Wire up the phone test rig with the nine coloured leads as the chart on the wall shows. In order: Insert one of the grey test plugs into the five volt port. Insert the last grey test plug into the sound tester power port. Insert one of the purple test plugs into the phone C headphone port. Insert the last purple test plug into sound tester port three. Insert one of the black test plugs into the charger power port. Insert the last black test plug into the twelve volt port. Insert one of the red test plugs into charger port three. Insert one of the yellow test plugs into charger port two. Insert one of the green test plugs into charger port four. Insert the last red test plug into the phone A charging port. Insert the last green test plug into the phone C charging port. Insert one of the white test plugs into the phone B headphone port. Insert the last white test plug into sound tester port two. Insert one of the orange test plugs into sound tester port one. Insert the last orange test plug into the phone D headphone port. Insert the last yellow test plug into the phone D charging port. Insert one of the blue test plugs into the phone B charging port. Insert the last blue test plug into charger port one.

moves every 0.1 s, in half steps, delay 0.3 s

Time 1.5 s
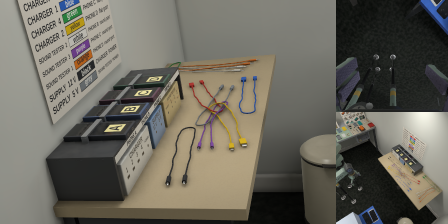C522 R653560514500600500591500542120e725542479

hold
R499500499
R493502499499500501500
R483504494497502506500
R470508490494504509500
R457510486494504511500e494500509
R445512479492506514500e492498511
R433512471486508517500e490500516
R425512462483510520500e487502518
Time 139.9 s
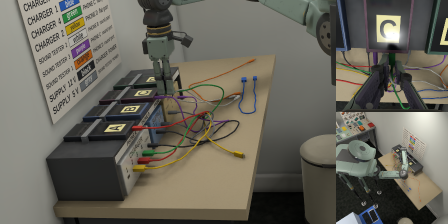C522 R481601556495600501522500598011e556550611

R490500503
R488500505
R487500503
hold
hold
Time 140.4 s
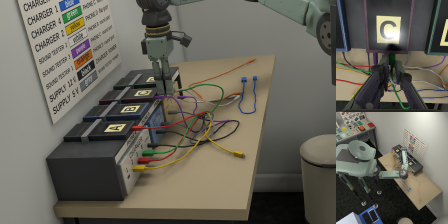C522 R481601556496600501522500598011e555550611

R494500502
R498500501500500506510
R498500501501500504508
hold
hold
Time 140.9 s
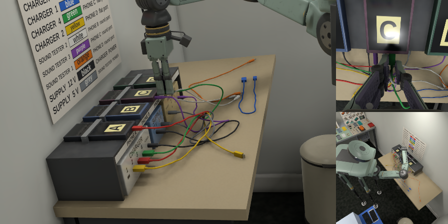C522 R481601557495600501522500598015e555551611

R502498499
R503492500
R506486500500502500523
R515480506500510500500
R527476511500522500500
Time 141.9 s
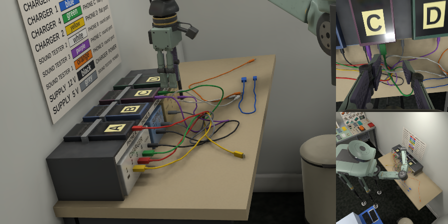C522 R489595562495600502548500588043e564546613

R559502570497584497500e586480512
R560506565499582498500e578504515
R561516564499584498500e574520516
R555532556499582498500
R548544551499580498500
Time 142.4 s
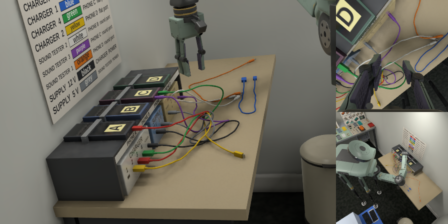C522 R506596580499600503597501526043e586542618

R547554547497582500500
R547560547498584501500e564506498
R550558550498584501500e566502494
R551550551500582500500e566500492
R550536550498574501500e562502490
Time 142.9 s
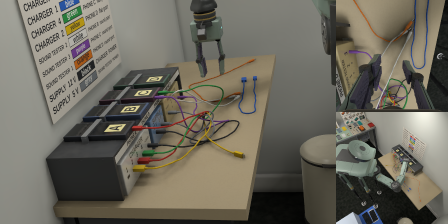C522 R519609593500600501589500454043e604546620

R542524543498562501500e553500489
R530514532500546500500
R520510520500528500500
R509504508500514500500
hold
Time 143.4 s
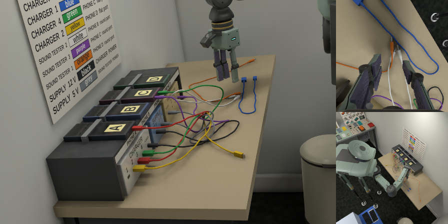C522 R530616604500600500550500414043e618546617

hold
hold
R498504501500498503472
R497508500497494505500
R496514495495490509500
R495520494493486514500
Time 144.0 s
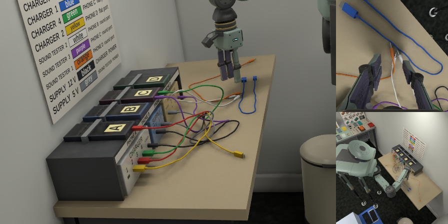C522 R530617605500600500547500412043e620547617

R495528494490484516500
R495532494487484516500
R495530494490488513500
R496530493495492509500
R495526494498496504500
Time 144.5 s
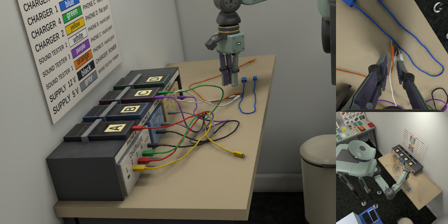C522 R529622604490599493556500417015e626557618

R496520498
R497514500
R500510500
R504508502e502500499
R511508507e512498495
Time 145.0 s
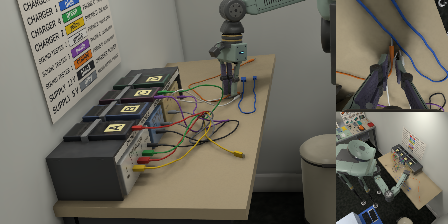C522 R528628602485598489561500420014e627562618

R519508513e519498492
R524508519
R519504516
R513500510
R507500505
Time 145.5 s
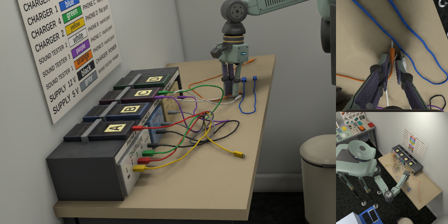C522 R531629605485598489561500420015e630562617

hold
hold
hold
hold
R500500500502500496500
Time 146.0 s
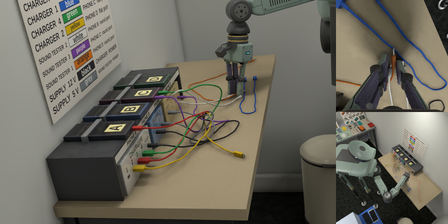C522 R533629606485598489561500420015e632562616

R499502498506500492500
R499502496511500485500
R498504494515500480500
R498506494513500481500
R499506496510500487500
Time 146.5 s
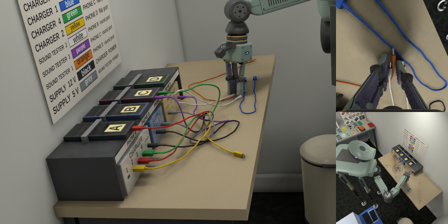C522 R532629606488599492560500420015e628559617

R500504497
R500504500
hold
hold
R500502500500500500493
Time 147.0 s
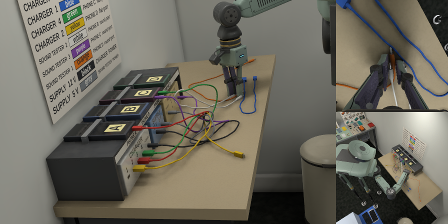C522 R532630605500600500560500420015e620555619

R500502500500500500493
R500502500500500500493
hold
hold
hold
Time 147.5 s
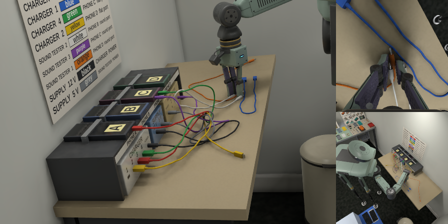C522 R532630605500600500560500420014e620555619

hold
hold
R500502500500500500510
hold
R500500500
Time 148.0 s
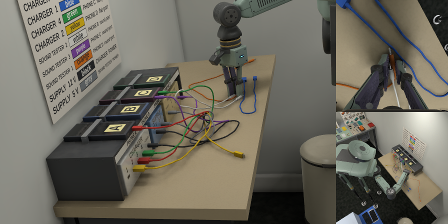C522 R532630605500600500560500420013e620555619

R500496500
R501486502
R501470502500500500492
R500458500e502474493
R499452498
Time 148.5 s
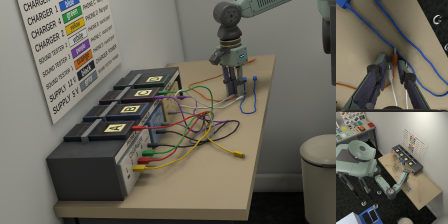C522 R532630605500600500560500420023e621554619

R497452500
R500464500
R500478500
R500490500
hold
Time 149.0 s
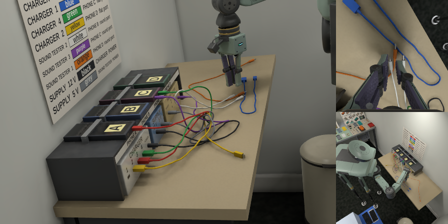C522 R532618605500600500560500420015e622549617

hold
hold
R499500490500500500527
R498498478500498500500
R496498464500496500500
R496500459500494500500
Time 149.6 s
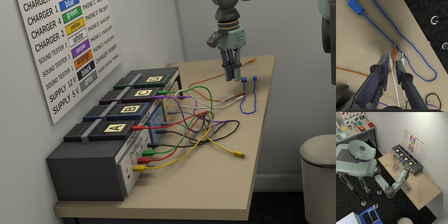C522 R532616604500600500561500420019e622548617

R498502463
R497504471500496500500
hold
R499502493
hold
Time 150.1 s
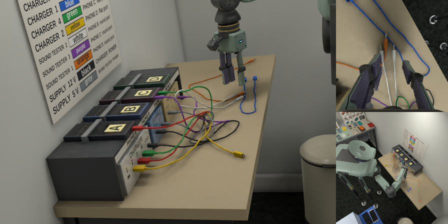C522 R531617595500600500563500423042e619547617

R500500500
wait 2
R499506498500500500473
R496514498e493498501
R493524495
R493532495
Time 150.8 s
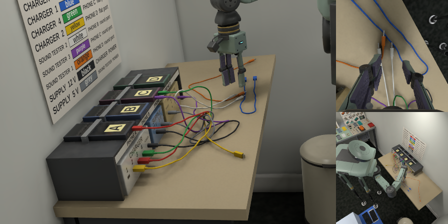C522 R531617595500600500564500423042e618548618

R493538495
R493540495
R495534497
R499526498
R500518500
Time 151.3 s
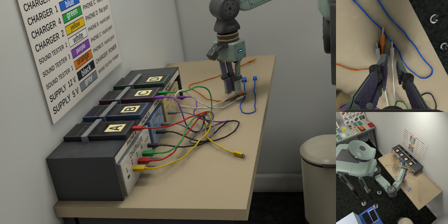C522 R530625594500600500564500423015e615550619

R500510500
R504504502
R508502506
R513500510
R516500513
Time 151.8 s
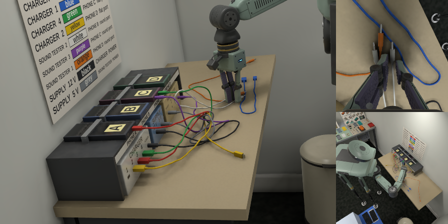C522 R529630593500600500564500423015e614553620

R515500511
R511500509
R505500506
hold
hold
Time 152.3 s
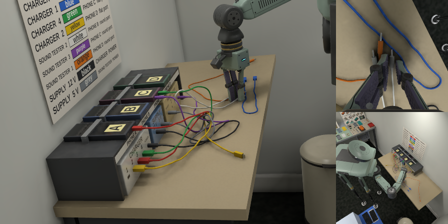C522 R532630596500600500564500423015e619553619

hold
R496500495e492492499
R491500492
R489500491
R491500492
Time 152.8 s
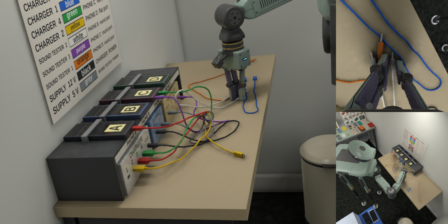C522 R533630596500600500564500423015e619553619

hold
R499502498
R500502500
R500502500500500500485
hold
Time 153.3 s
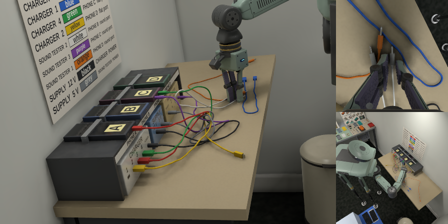C522 R531630594500600500564500423015e616552620

hold
hold
hold
hold
hold
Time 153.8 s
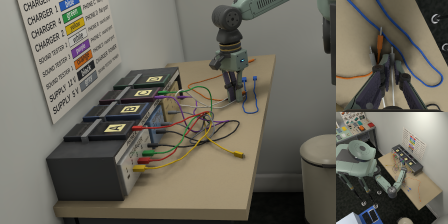C522 R531630594500600500564500423008e616553620

hold
hold
hold
R500490500
R499478498500498500500
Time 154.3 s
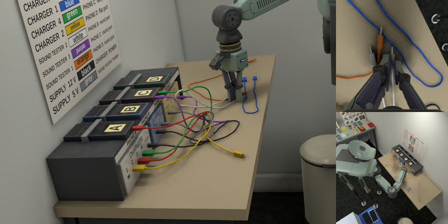C522 R531630594500600500564500423007e616553620

R497460497500492500500
R495444494500484500500
R489428483500470500500
R481422471499458498500e475470495
R471418456499446498500
R465420446500438500500
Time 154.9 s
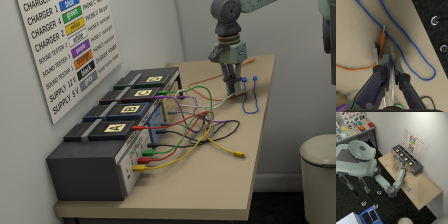C522 R530619593499600500572501431007e616549618

R459426435500434500500
R456436432499436498500
R450454425499436498500
R446470417500434500500e400492496
R444486414500436500500e394494489
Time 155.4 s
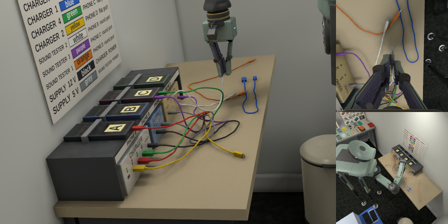C522 R521599579500600500597500477007e602543619

R443494410500436500500e393498485
R443500404498434501500e387506477
R447502403498434501500e392508471
R455502400498434501500
R459500401498436501500
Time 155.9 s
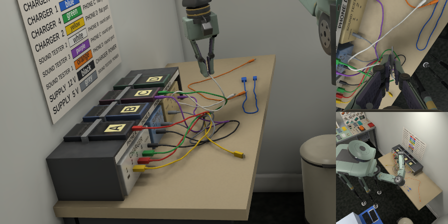C522 R508595559501600501595499530007e574542615

R456500401498436501500
R451500408498438501500
R440500420498438501500e413508440
R435502435498444501500
R438508458500458503500
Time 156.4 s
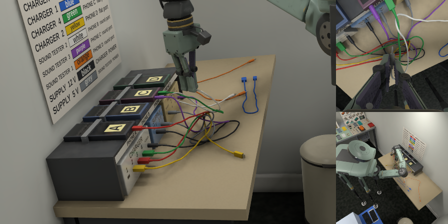C522 R494595531501600500559500581007e547545603

R445518475500470503500
R460524492501484502500
R473528502500494500500
R483522504
R490516503498500501500
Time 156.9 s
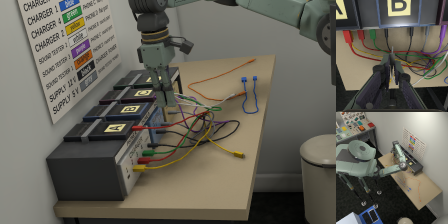C522 R481597520500600500528500596007e533549592

hold
hold
hold
hold
hold
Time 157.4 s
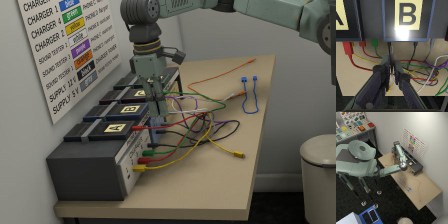C522 R477602521500600500526500597007e532551593

hold
hold
hold
hold
hold
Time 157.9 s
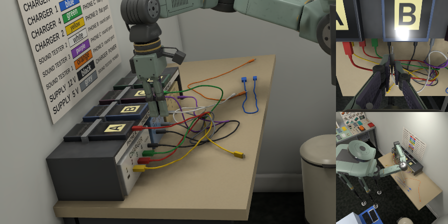C522 R477602521500600500526500596007e532551593

R499500498
R496500498
R493500501
R490500503
R490500503
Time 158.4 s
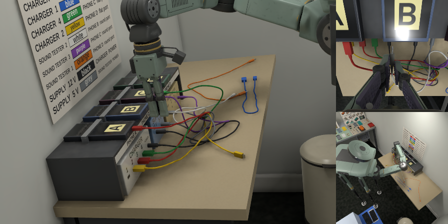C522 R477602521500600500526500596007e531551592

R491502502
hold
R498500501
hold
hold
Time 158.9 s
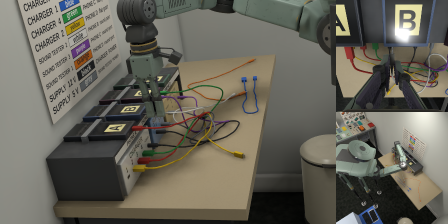C522 R475602521500600500526500596007e531552592

R494500502
R488500505
R484500506
R482500507
R482500507
R481500508
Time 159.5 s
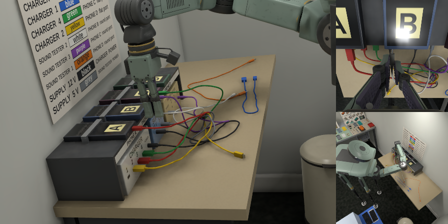C522 R474602521501600499526501597007e530552591

hold
hold
hold
R497500503
R501500502503502503510
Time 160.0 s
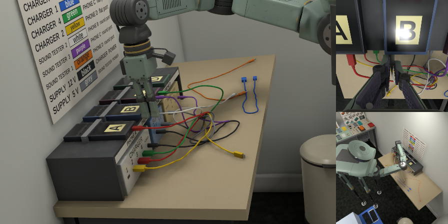C522 R472602522501600499526500597007e529552590

R501500502501502502509
hold
hold
R502498499e502492499
R502494499e504486499
R504486499500500500526e504486499
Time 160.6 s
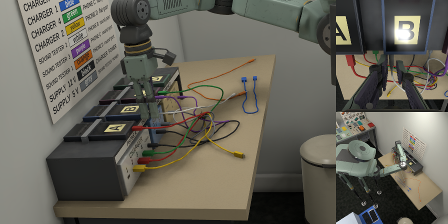C522 R472602522500600500527500596017e530552591

R514478504500506500500e511488507
R526472512500514500500
R540476529500524500500
R550482547500534500500
R554490567500544500500
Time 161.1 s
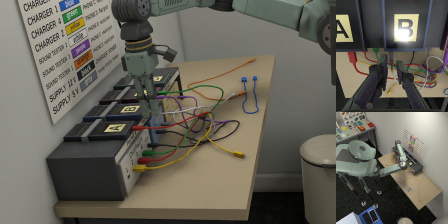C522 R474598522500600500529500596023e532549592

R554494580500550500500e579486559
R551500588502550499500e583486555
R548500591500552497500e586492553
R548500588499550498500e588494546
R552500587500552500500
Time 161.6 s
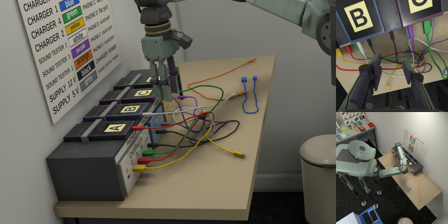C522 R487595538499600500561501579043e550545606

R558500587502552499500
R559500586500550497500
R558502585500550497500
R558502585500552500500e601494517
R557508580500550500500e598496511
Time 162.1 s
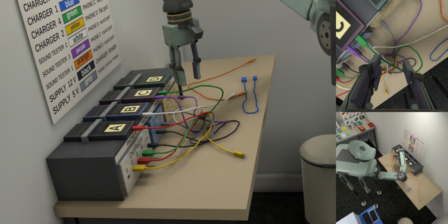C522 R502595563500600500592501540043e574545616

R556518579502550499500e592502507
R549536574500550497500e580512506
R544550568502550499500e571516503
R543562561502550499500e567518502
R539568556500550500500e560522499
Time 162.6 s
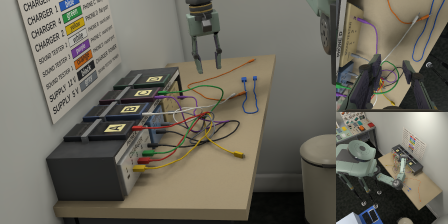C522 R515598582500600500600500499043e599546620

R534560550500546500500
R531550547500540500500
R523530533500526500500
R515518521502518499500
R506506508
